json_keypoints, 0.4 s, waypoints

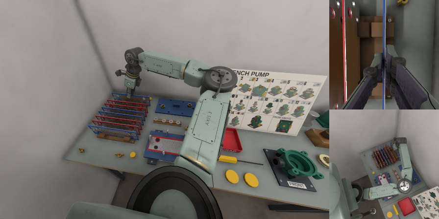R 707 308 86, 0 34 -94, 100 0 0, 3. Base. Camera 234 13 518, 66 11 -74, 16 -99 0
{"arm": {"points": [707.2, 266.4, 198.9, 695.1, 307.6, 86.2, 718.5, 307.6, 86.1]}, "base": [0.0, 0.0, 0.000]}

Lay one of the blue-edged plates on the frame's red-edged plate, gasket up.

{"arm": {"points": [704.5, 255.4, 288.1, 689.3, 296.7, 176.0, 709.3, 296.8, 175.1]}, "base": [-0.1, 0.1, 0.000]}
